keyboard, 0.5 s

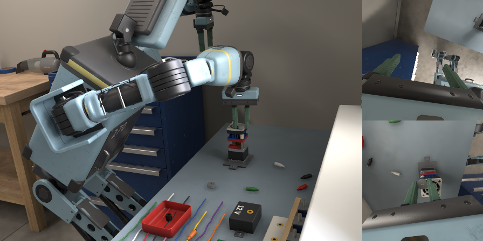R 159 455 1220, -1 100 0, -96 -1 27, 24. L 84 257 1657, 0 100 0, -33 0 -94, 110. Base. Camera 599, -3 33 94, 100 9 0

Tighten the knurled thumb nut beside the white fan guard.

R> r1 z12
